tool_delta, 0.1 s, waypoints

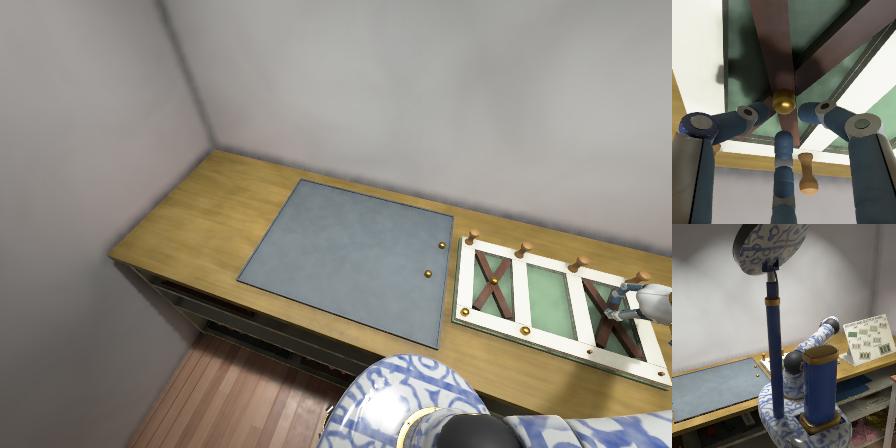R 744 717 299, 0 95 32, -84 -17 52, 25, tips 0 -24 146, 20 12 146, -13 7 144. Base. Camera 776, 0 78 63, 100 0 0

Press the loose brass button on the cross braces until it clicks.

R500500493507510500494t500505500i496498500m499501503 B500500500
